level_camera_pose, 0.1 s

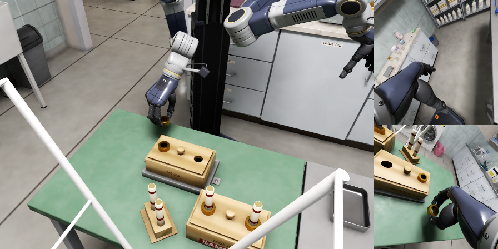R -70 592 697, -1 100 0, -67 -1 -75, 27, tips 15 25 124, 24 67 125, 6 66 125, -9 41 58, -21 40 52. L 502 427 716, -2 100 -4, -94 -3 -34, 96, tips 15 12 123, 21 -106 124, 4 -106 125, -13 -107 122, -28 -104 102. Base. Camera 682, 0 66 75, 100 -1 0
R482648424499600500433499425027t500500500i500500500m500500500r500500500l500500500 L625607429498600496406497466096t500500500i500500500m500500500r500500500l500500500 B500500500

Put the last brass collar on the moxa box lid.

R484646421499600500446499416012t501512497i499494499m500493498r499501499
